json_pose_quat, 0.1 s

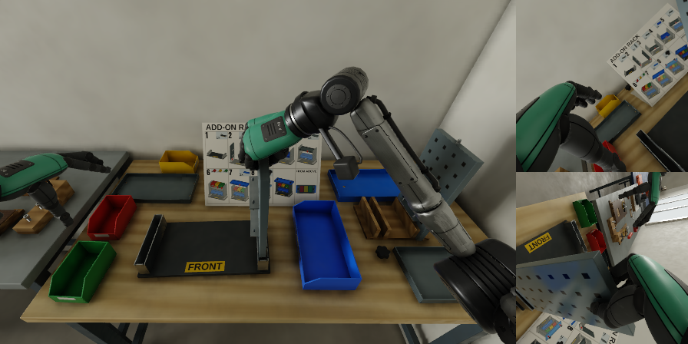R 475 -8 346, 53 5 -85, -19 98 -6, 11, tips 15 32 124, 19 59 125, 6 57 125, -12 55 122, -27 54 108. L 421 344 314, 36 -11 -93, -88 29 -38, 96, tips 15 12 123, 21 -106 124, 4 -106 125, -13 -107 122, -28 -104 102. Base. Head 0 38. Camera 99 0 633, 77 0 -64, 0 -100 0
{"right": {"position": [0.475, -0.008, 0.346], "rotation": [0.278, -0.099, 0.955, -0.004], "gripper": 0.011, "thumb": [0.015, 0.032, 0.124], "index": [0.019, 0.059, 0.125], "middle": [0.006, 0.057, 0.125], "ring": [-0.012, 0.055, 0.122], "little": [-0.027, 0.054, 0.108]}, "left": {"position": [0.421, 0.344, 0.314], "rotation": [0.115, -0.577, 0.793, -0.155], "gripper": 0.096, "thumb": [0.015, 0.012, 0.123], "index": [0.021, -0.106, 0.124], "middle": [0.004, -0.106, 0.125], "ring": [-0.013, -0.107, 0.122], "little": [-0.028, -0.104, 0.102]}, "base": [0.000, 0.000, 0.000], "head": [0.000, 0.662]}

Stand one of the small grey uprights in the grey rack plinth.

{"right": {"position": [0.471, -0.008, 0.343], "rotation": [0.279, -0.099, 0.955, -0.005], "gripper": 0.000, "thumb": [0.013, 0.073, 0.103], "index": [0.020, 0.036, 0.114], "middle": [0.005, 0.043, 0.118], "ring": [-0.011, 0.049, 0.119]}, "head": [-0.002, 0.662]}
